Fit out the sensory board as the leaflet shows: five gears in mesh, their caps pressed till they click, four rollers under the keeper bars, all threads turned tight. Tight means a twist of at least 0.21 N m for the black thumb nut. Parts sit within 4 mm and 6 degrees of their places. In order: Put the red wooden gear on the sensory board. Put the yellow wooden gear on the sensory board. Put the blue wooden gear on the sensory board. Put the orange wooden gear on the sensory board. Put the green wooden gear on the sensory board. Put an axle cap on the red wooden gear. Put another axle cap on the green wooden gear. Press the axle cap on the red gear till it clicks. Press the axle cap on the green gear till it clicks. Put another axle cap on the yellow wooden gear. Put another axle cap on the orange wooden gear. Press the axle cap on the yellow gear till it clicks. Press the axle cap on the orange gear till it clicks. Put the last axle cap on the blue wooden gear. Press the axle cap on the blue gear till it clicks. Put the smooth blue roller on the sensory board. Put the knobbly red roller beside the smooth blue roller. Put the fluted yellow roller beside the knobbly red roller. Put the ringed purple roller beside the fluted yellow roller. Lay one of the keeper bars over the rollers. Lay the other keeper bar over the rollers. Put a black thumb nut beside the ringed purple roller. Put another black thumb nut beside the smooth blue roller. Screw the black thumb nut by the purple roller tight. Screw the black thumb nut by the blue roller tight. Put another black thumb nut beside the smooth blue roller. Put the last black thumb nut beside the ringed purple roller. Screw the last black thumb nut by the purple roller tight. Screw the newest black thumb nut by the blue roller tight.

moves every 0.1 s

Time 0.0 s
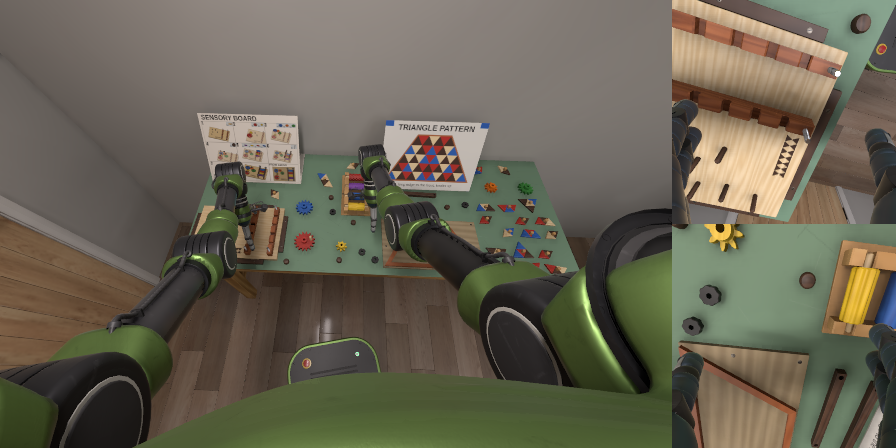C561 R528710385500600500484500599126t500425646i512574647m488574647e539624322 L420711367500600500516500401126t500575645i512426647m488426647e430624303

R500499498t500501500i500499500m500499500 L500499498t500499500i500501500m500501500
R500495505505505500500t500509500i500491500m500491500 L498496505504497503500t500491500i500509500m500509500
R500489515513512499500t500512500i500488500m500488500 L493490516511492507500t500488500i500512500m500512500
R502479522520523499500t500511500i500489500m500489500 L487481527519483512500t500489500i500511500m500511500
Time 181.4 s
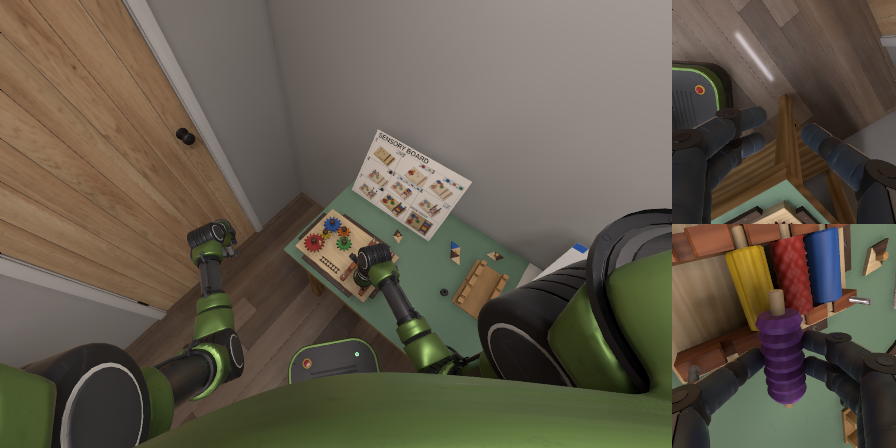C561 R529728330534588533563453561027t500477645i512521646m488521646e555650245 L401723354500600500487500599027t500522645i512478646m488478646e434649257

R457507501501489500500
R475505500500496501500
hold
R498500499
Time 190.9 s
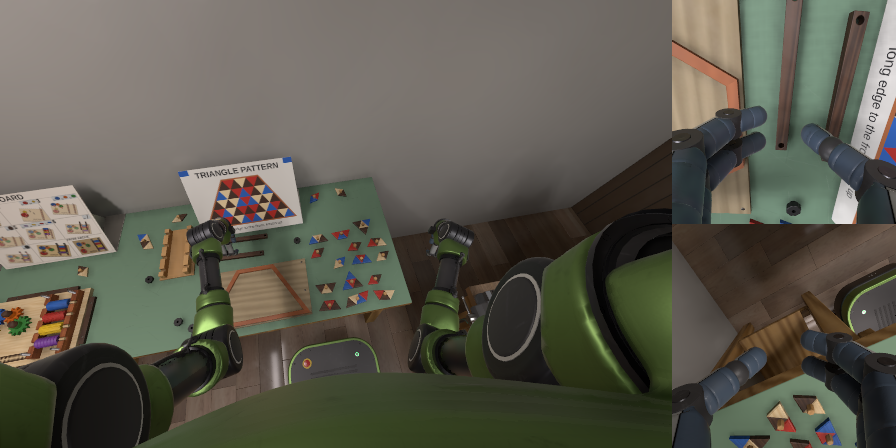C561 R588723355500600500479500402027t500477645i512521646m488521646e551651260 L400723356500600500487500599027t500522645i512478646m488478646e433649259

hold
hold
hold
hold
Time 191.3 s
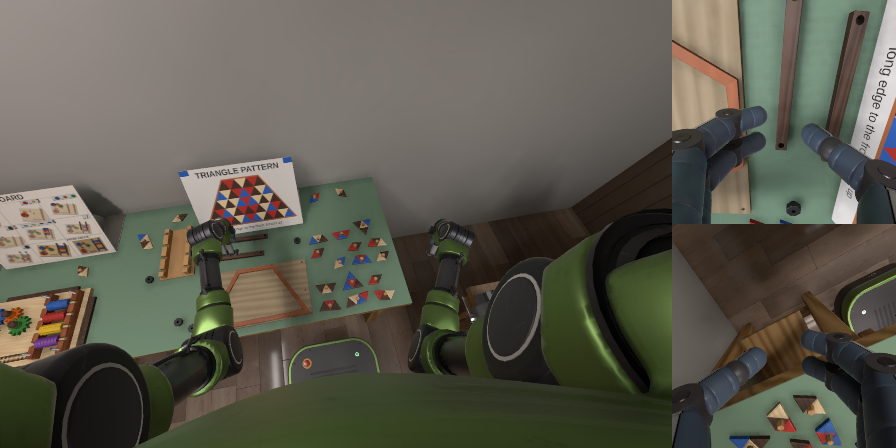C561 R588723355500600500479500402027t500477645i512521646m488521646e550651259 L400723355500600500487500599027t500522645i512478646m488478646e433649259

hold
L498501499
R500499496 L491507499500499500500
R500499493 L485512499
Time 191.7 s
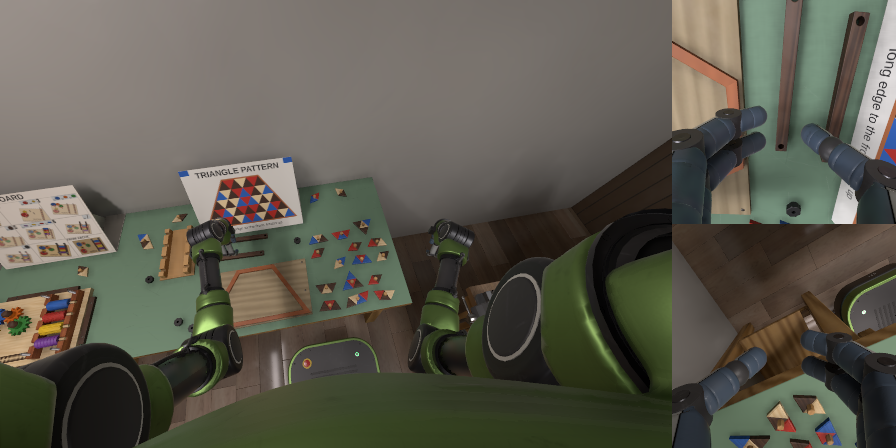C561 R588723355500600500479500402027t500477645i512521646m488521646e551651259 L400723355500600500486500599027t500522645i512478646m488478646e433649259

R500499493 L486511499
L492506499
R500499498
L499500499
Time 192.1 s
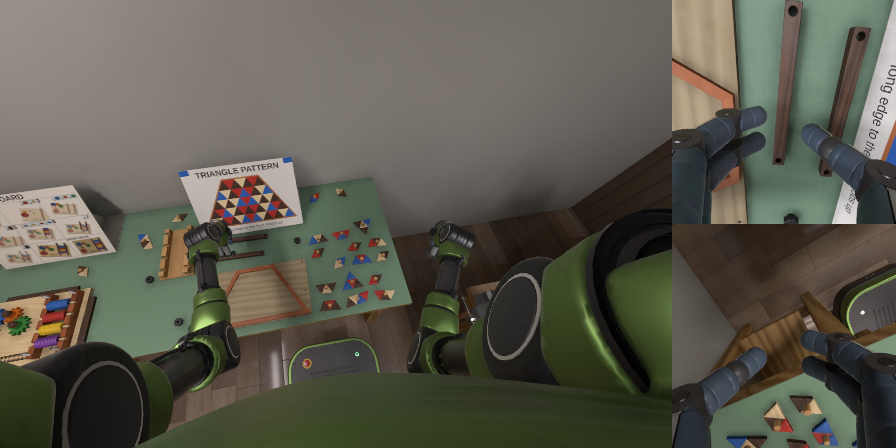C561 R588723353500600500479500402027t500477645i512521646m488521646e550651258 L396726355500600500486500599027t500522645i512478646m488478646e431648261

hold
hold
L500515500
L501531500
R500499499 L501541500500499500500
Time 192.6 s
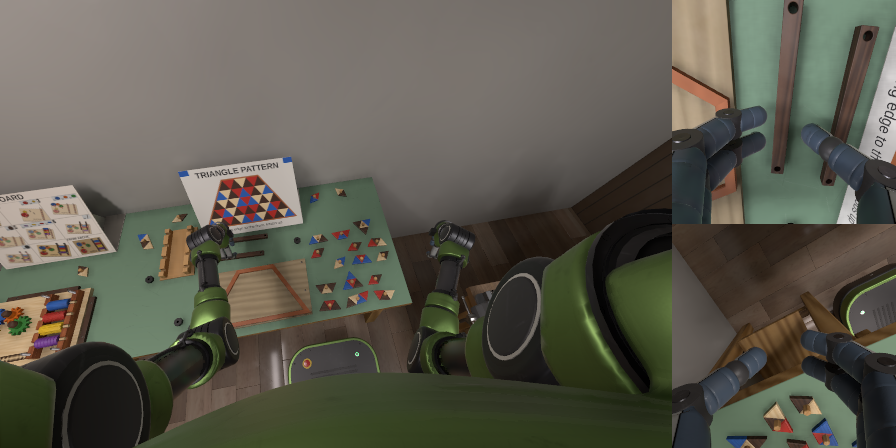C561 R588723353500600500479500402027t500477645i512521646m488521646e550651258 L396733356500600500486500599027t500522645i512478646m488478646e431648263

L501540500
L500534500
L501529499t500497500i500504500m500504500
L501522499t500496500m500505500
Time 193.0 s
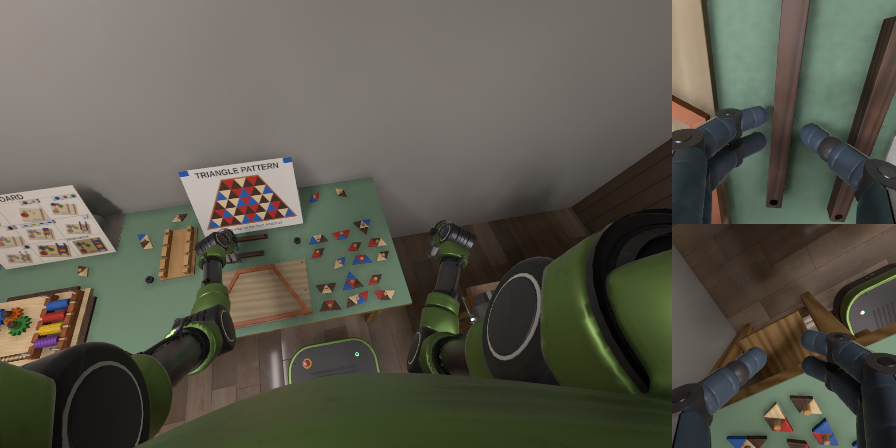C561 R588723353500600500479500402027t500477645i512521646m488521646e550651258 L396745356500600500485500599024t500521645i512480646m488480646e428646268

L501515499t500496500i500504500
L500508499t500496500i500504500m500505500
Lt500496500i500504500m500504500
Lt500499500i500501500m500502500
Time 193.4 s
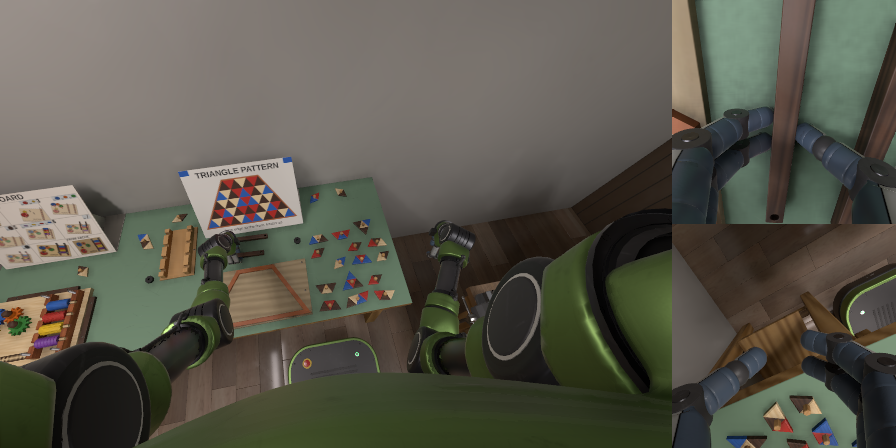C561 R588723353500600500479500402027t500477645i512521646m488521646e550651258 L396748356500600500485500599016t500517645i512484646m488484647e427644272

L500499499t500490496i500507497m500508497
L500495499t500483492i500513495m500514494
L500489499t500482491i500514494m500515493
L500478499t500483492i500514495m500515494
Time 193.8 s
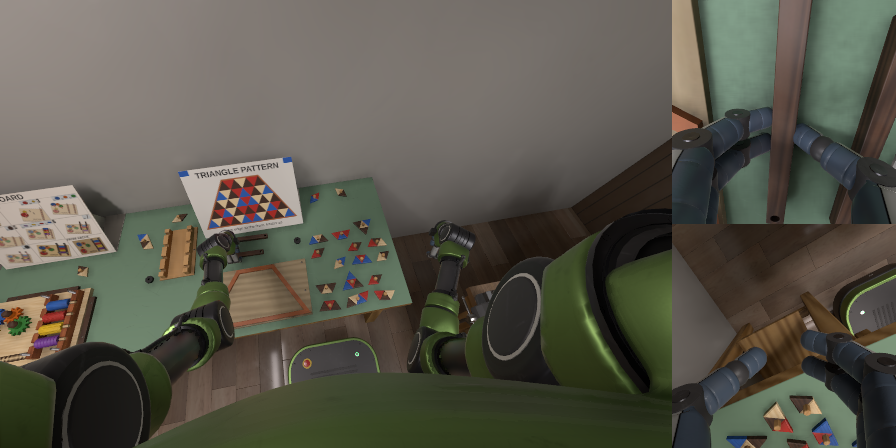C561 R588723353500600500479500402027t500477645i512521646m488521646e550651258 L396746356500600500485500599012t500514644i512485646m488485646e428645270

L500469499
L500464498t500483492i500515494m500516493
L500465499
L501475498
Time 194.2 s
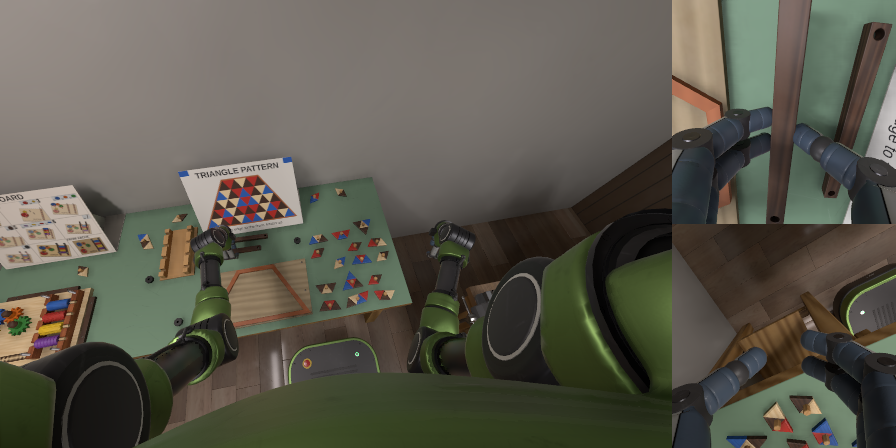C561 R588723353500600500479500402027t500477645i512521646m488521646e550651258 L396734356500600500485500599012t500514644i512485646m488485646e430647264

hold
hold
L500499500
hold
